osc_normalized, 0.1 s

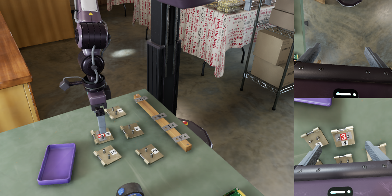R 306 -644 80, 2 1 -100, -94 33 -1, 110. L 440 -60 386, 0 0 -100, 0 100 0, 110. Camera 974 -957 636, -66 51 -55, 61 79 0

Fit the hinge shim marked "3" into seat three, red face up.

[0.002, -0.004, -0.016, -0.007, 0.011, 0.047, -1.00, 0.000, 0.000, 0.000, 0.000, 0.000, 0.000, -1.00]
